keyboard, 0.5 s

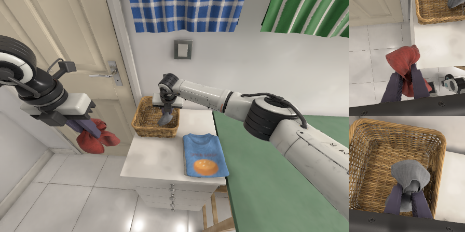R -42 472 494, -10 91 39, 100 10 2, 19. L -269 337 256, 1 98 18, 100 0 -1, 19. Base. Head 0 45. Camera 1345, 0 71 71, 100 0 0

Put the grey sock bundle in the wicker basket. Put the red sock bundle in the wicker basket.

R> a1 f32 w6 x1 L> x1
